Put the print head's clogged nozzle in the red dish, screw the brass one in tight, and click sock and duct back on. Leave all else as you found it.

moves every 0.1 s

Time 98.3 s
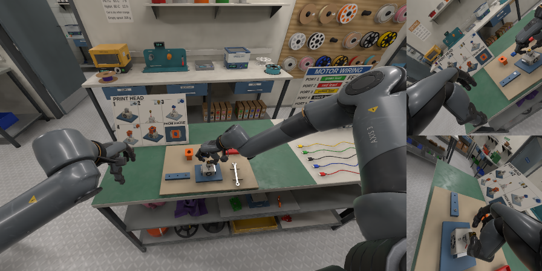C542 R509644366501600501409500541009t517529607i525564609m506544575r487541566e584537316 L440603326500600500507500400068t517496624i527411625m506410625r487460566e382585239

R499499501500446501500e484514510
R500500500499446500500e484527511
R501500499499446499500
R501501499499450499500e470528512
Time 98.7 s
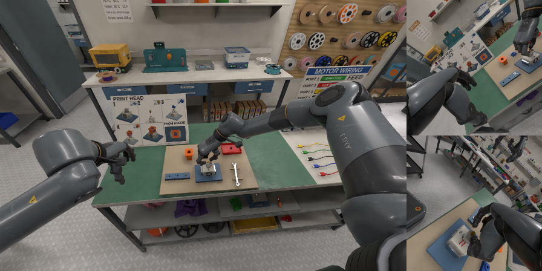C542 R509643365500600501407500462009t517529607i525564609m506544575r487541566e575545320 L440603326500600500507500400068t517496624i527411625m506410625r487460566e381585239

R499499500499469499500
R500500500499489499500
hold
hold
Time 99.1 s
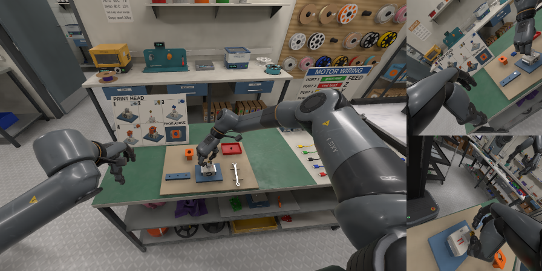C542 R509643365501600500416500446009t517529607i525564609m506544575r487541566e570550322 L440603326500600500507500400068t517496624i527411625m506410625r487460566e382585239

hold
hold
R499501500500501500500t500504500i499495499
R500501499
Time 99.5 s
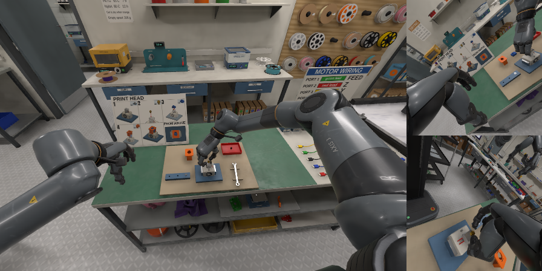C542 R509644365501600500416500446006t517530607i525562609m506544575r487541566e570550322 L440604326500600500507500400068t517496624i527411625m506410625r487460566e382585239

R501501499500501500500i499495500
Rt500502500i499496500
R500500500500501500500t500502500i499496500
R500500500500503500500t500497500i499495500
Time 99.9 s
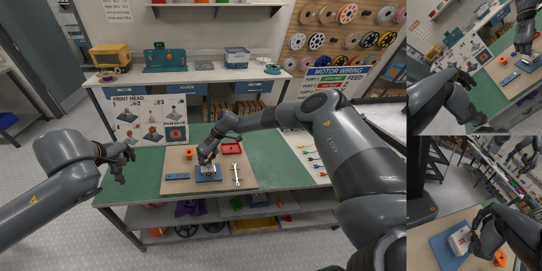C542 R509644365501600500415500448001t517533607i525556609m506544575r487541566e570550322 L440603326500600500507500400068t517496624i527411625m506410625r487460566e381585239

R500500501500510500500i499495500
R500500501500519500500i499495500
R501500501500536500500t501503500i500499499
R502500502501551501500t501507498i500497497m500500498r500500498
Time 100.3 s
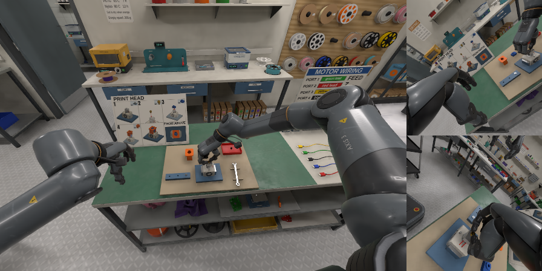C542 R509644366501600499401501486001t517531608i524553609m506544575r487541566e577547320 L440603326500600500507500400068t517496624i527411625m506410625r487460566e382585239

R503500501501559501500t502511497i500494495m500500497r500500497
R503500500500560501500t501509496
R502501499500560501500t502510496i499491494m500500497r500500497
R501500498500560501500m500500497r500500497e488478500
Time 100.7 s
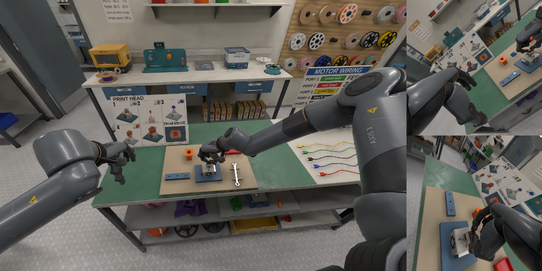C542 R510644366500600500427500568000t516533607i525554609m506544571r487541563e583537316 L440603326500600500507500400068t517496624i527411625m506410625r487460566e381585239

R501500498500559501500m500500497e493497502
R502501497500560500500m500500497r500500497e498518505
R502501495499560500500
R502501494499560500500i499491495m500500497r500501497
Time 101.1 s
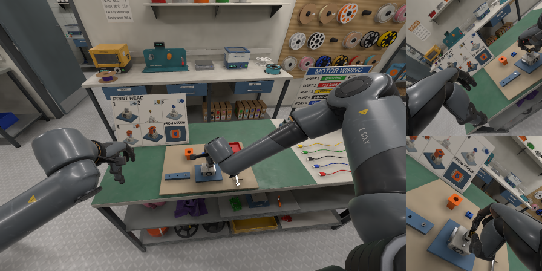C542 R511644365498600500507500600000t516534607i525555609m506544567r487541559e580540317 L440603326500600500507500400068t517496624i527411625m506410625r487460566e381585239

R501501494499560499500e461514515
R500501494499560499500m500500497r500501498e459513513
R499501495499560500500e460517510
R499501495499557500500e463518507
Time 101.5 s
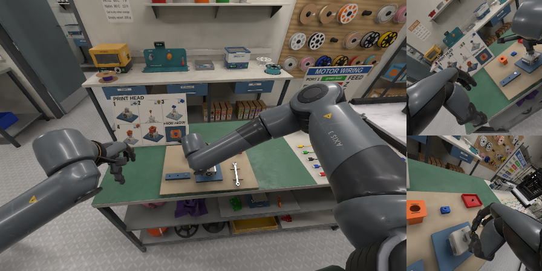C542 R512644364499600501582501557000t516534608i525555610m506544564r487542557e565546323 L440603326500600500507500400068t517496624i527411625m506410625r487460566e382585239

R498501496499545500500i499490494m500501499r500501499
R498501497499533500500
R498501497499527500500e483509501
R498501497499526500500e478497500
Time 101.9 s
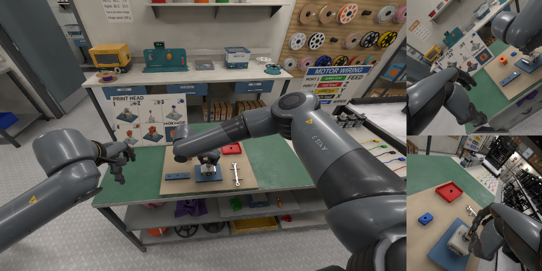C542 R511644364499600500599501510000t517533608i525555610m506545564r486543556e555551324 L440603326500600500507500400068t517496624i527411625m506410625r487460566e381585239

R497504495498523499500e455471496
R498502497499520499500e442458490
R498501498500518500500e452473489
R499501499500517500500e465488489
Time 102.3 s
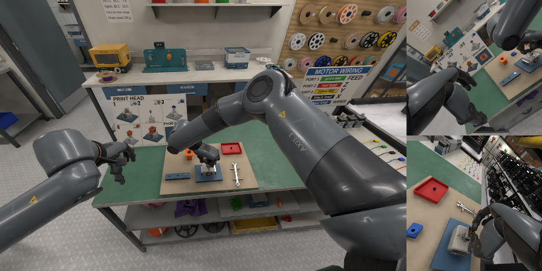C542 R511644364500600500598500480000t518533607i525554609m506545564r486543556e537539321 L441603326500600500507500400068t517496624i527411625m506410625r487460566e382585240

R499501499500517500500e471495490
R499501499500517500500e473500491
R499501499500516500500e477503492
R498500500500514500500e481505493
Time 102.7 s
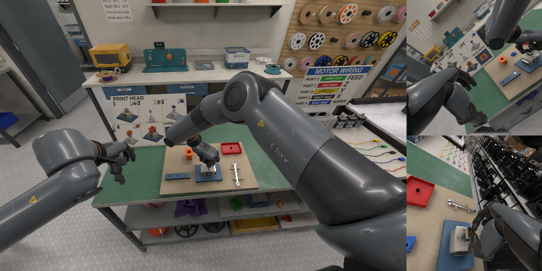C542 R510643364500600500590500457000t517533608i525554609m506545564r486543556e526538317 L440603326500600500507500400068t517496624i527411625m506410625r487460566e382585239

hold
R499500500500502500500
hold
Rt501508496i499491494
Rt501505498i500495497
Rt500501500i500499500
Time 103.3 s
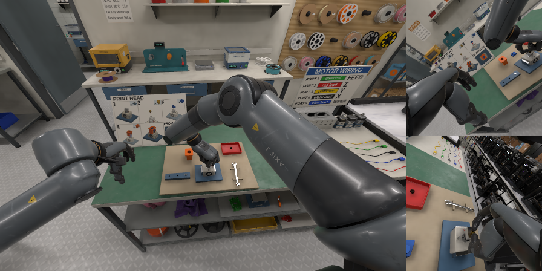C542 R510643364500600500588500453000t517533608i525554610m506545564r486543556e523539316 L440603326500600500507500400068t517496624i527411625m506410625r487460566e381585239

Rt500499500i500501500
R499500500500501500500t500498500i500502500
R500500500500497500500t500497500i500503500
R501500499500488500500t500496500i500503500e505493501
R502500499500475500500t500495500i501509500m500499503r500499503e512486502
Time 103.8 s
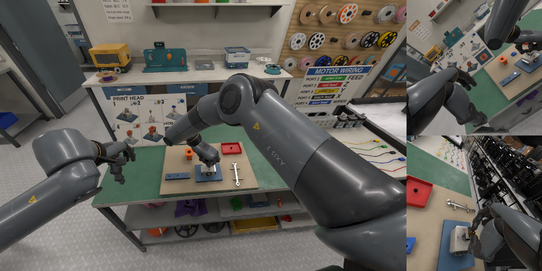C542 R510643364500600500591500460004t517530608i525557610m506545564r486543556e524538316 L440603326500600500507500400068t517496624i527411625m506410625r487460566e382585239

R502500500501460500500t500497500i501507499m500500506r500499505
R502501499501450500500t501500500m500500506r500499505
R502501499500446500500t500501500i500501500m500500506r500499506e513472496
R502501500500446500500m500500505r500499505e534480505
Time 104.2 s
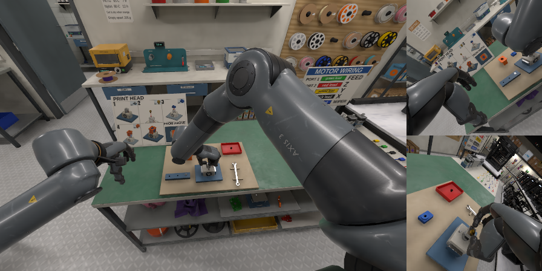C542 R511644364500600500596500526010t517528608i526564609m506545570r487541562e528528315 L440603326500600500507500400068t517496624i527411625m506410625r487460566e382585240

R502501501500445501500m500499504r500499504e552490511
R501501502500445501500m500499503e564501512
R500501502500446501500r500500501e573512510
R499500502500446502500m500500501r500500501e580520504
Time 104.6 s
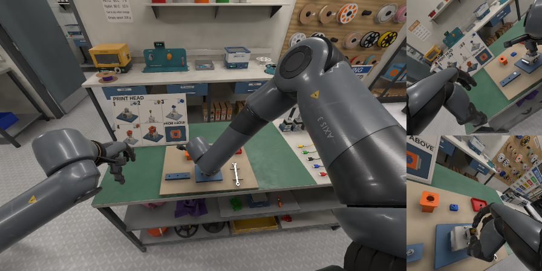C542 R511644364501600499547501588009t517529607i526564609m506543575r487540566e553527320 L440603326500600500507500400068t517496624i527411625m506410625r487460566e381585239

R499499502501446502500e578528497
R500499503501446501500e573531489
R501499504501445501500e563529484
R501500505501446501500
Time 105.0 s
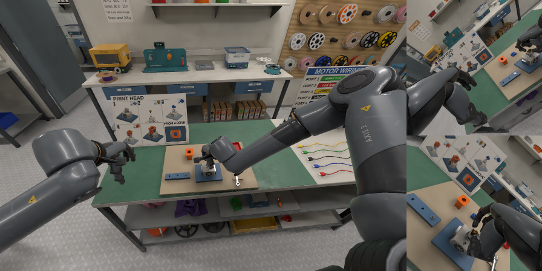C542 R510644364501600499468501595009t517529607i526564609m506544575r487540567e583538316 L440603326500600500507500400068t517496624i527411625m506410625r487460566e381585239

R501500505501446501500
R499500503500445500500
R498500502500445500500
R498499502500446501500e480505510
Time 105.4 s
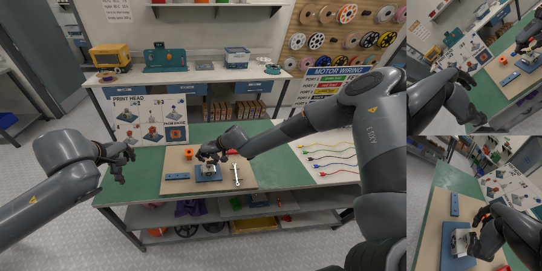C542 R509644365501600500409501541009t517529607i526564609m506544575r487540567e582537316 L440603326500600500507500400068t517496624i527411625m506410625r487460566e382585239

R499499501500446501500e482519511
R501500500499446499500e481531512
R502501500499446499500
R502501500499455499500e473528510
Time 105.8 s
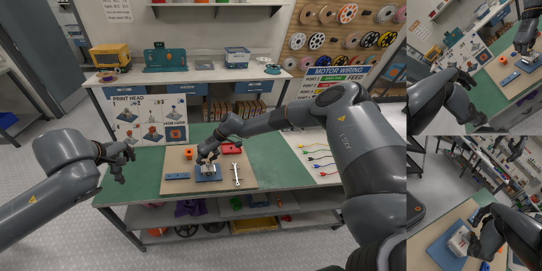C542 R509644365500600501407500462009t517528608i526564609m506544575r487540567e573547321 L440603326500600500507500400068t517496624i527411625m506410625r487460566e381585239

R499499499499475500500
R500499500
hold
hold
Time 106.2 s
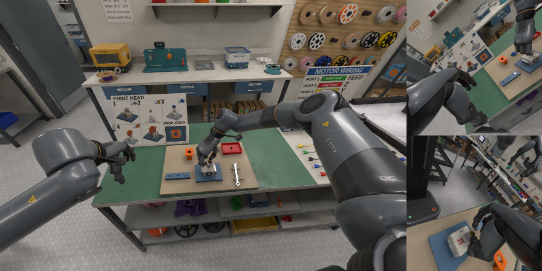C542 R509643365500600500418500443009t517528608i526564609m506544575r487540567e570551322 L440603326500600500507500400068t517496624i527411625m506410625r487460566e382585240

hold
hold
R500501500
hold
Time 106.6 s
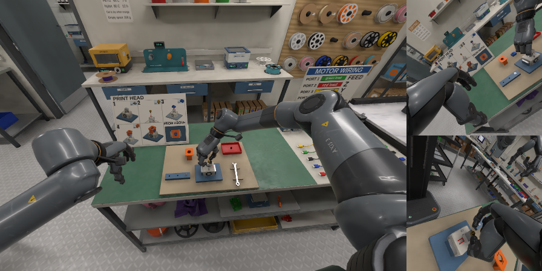C542 R509643365500600500418500443009t517528608i526564609m506544575r487540567e570551322 L440603326500600500507500400068t517496624i527411625m506410625r487460566e382585239

hold
R501500500500495500500
R500500500500490500500
R499500500500487499500
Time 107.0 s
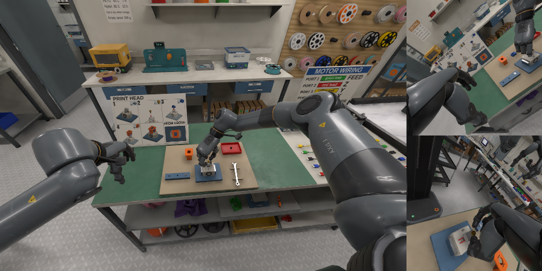C542 R509643365500600500422500437009t517528608i526564609m506544575r487540567e568552323 L440603326500600500507500400068t517496624i527411625m506410625r487460566e381585240

R499500499500486499500
R500499499500487500500
R500499499500490500500t500502500i500497500
Rt500505500i499495500
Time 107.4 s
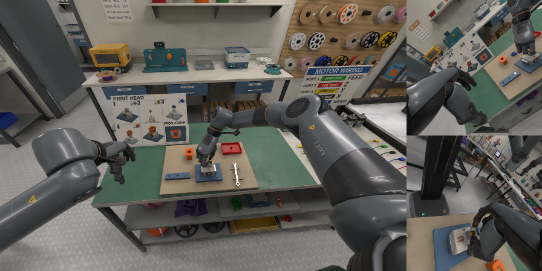C542 R509643365500600500435500424009t517529608i525564609m506544575r487540567e563554323 L440603326500600500507500400068t517496624i527411625m506410625r487460566e382585240

Rt500504500i499495500
R500501500i499494500
R500501500500501500500t500502500i499494500
Rt500502500i499494500
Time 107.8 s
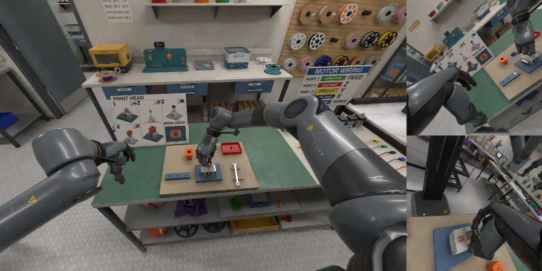C542 R509643365501600500436500423001t517533608i525556609m506544575r487540567e563554323 L440603326500600500507500400068t517496624i527411625m506410625r487460566e382585239

R500500500500503500500t500497500i499494499
R500500500500510500500t501500499i500498498
R501500501500519500500t501503498i500497497m500500498r500500498
R502500503500535500500t501505498m500500497r500500497
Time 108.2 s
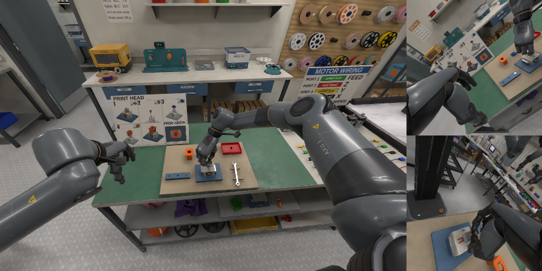C542 R509643365501600500425500434000t517532607i525554609m506544575r487540566e567552323 L440603326500600500507500400068t517496624i527411625m506410625r487460566e382585240

R502500503501550501500t501507498i500495497
R502500502501556501500i500494497m500500497r500500497
R502500502500558501500i499493497m500500497r500500497
R502501501500558501500t501507497i499492496m500500497
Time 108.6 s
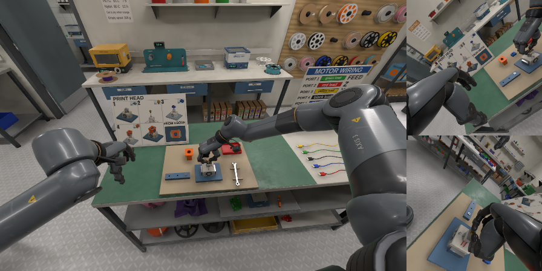C542 R509644366501600500400501507000t517533607i525554609m506544571r487540562e583545317 L440603326500600500507500400068t517496624i527411625m506410625r487460566e381585240

R502501500500558501500t501508497m500500497r500500497
R501502499499558501500i499491495m500500497
R501501498500558501500t501510496m500500497r500501497e482479503
R501501498500558501500e492502504
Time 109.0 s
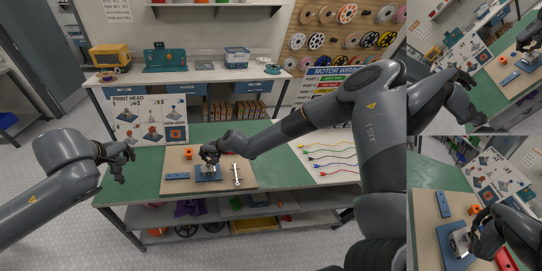C542 R510644366499600500441499581000t516533608i524553609m506544567r487541559e581534316 L440603326500600500507500400068t517496624i527411625m506410625r487460566e381585240

R502502497500558500500t503511495m500500497r500501498e500525506
R503502496499559499500e490528510
R502502495498559499500
R501502495499558499500i499491494m500501499r500501499
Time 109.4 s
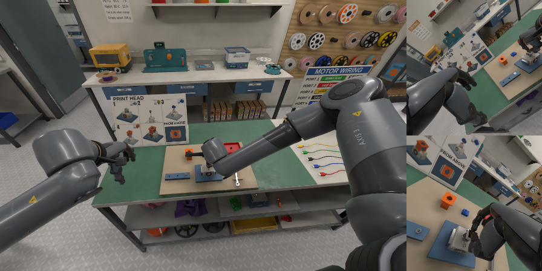C542 R511644365499600500524501597000t517533608i525554610m506544564r487542557e577543319 L440603326500600500507500400068t517496624i527411625m506410625r487460566e381585239

R500502495499558500500e461516512
R499502495499558500500e460518510
R499501496499554499500e465518507 Le500500500
R499501496499534499500
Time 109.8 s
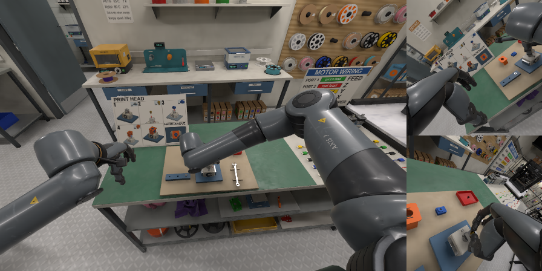C542 R512645364499600500588501547000t518534608i525554609m506545564r486543557e562551323 L440604326500600500507500400068t517496624i527411625m506410625r487460566e382585239

R499501497500512500500
R499501498500502500500
hold
hold
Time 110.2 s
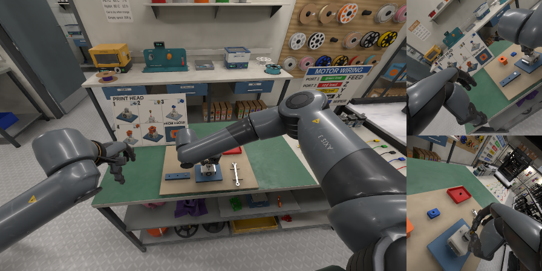C542 R511644364500600500593500537000t518534607i525554610m506545564r486543557e559551324 L440603326500600500507500400068t517496624i527411625m506410625r487460566e381585239

hold
Re496493500
Rt500509496i499490494e491487500
R499501498500501500500e488487500
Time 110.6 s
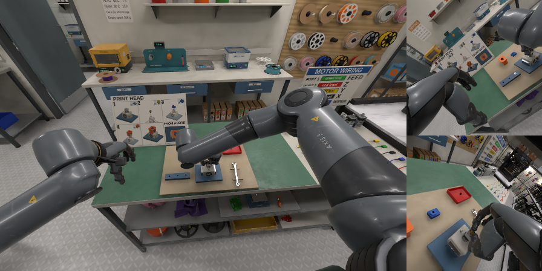C542 R511644364500600500593500537000t518534607i525554610m506545564r486543557e558548324 L440603326500600500507500400068t517496624i527411625m506410625r487460566e381585239

R499501498500512500500e487495500
R499501498499526500500
R498501498499533500500e476503500
R498503497499530500500e453476494
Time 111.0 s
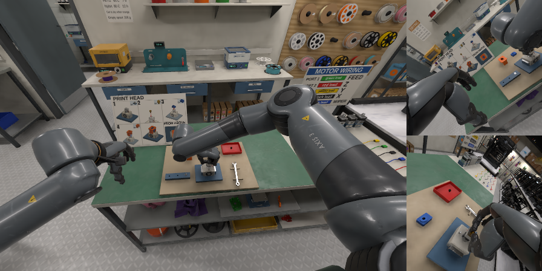C542 R511644364500600500600500506000t518534607i525554610m506545564r486543557e551548324 L440603326500600500507500400068t517496624i527411625m506410625r487460566e382585239

R499502498499526500500e443466488
R499501499500523500500e451478486
R499501499500522500500e461493488
R499501500500522500500e468501489
